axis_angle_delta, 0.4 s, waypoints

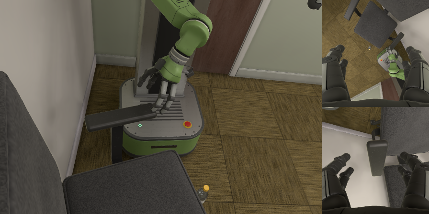R 377 -145 725, 19 -43 -88, 96 25 9, 107, tips 18 -61 147, 18 62 147, -18 62 147, -18 -61 147. L 621 -78 1229, 8 -11 -99, -67 -74 3, 126, tips 18 74 147, 18 -74 147, -18 -74 147, -18 74 147. Camera 956 -272 1352, -64 18 -75, 12 98 14

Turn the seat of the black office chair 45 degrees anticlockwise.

right position: 0.7 -1.0 -2.3; rotation: 0.39 0.40 -0.83 0.6; gripper: 9.7; thumb: 0.0 0.5 0.0; index: 0.0 -0.5 0.0; middle: 0.0 -0.5 0.0; ring: 0.0 0.5 0.0
left position: 0.0 -0.1 0.0
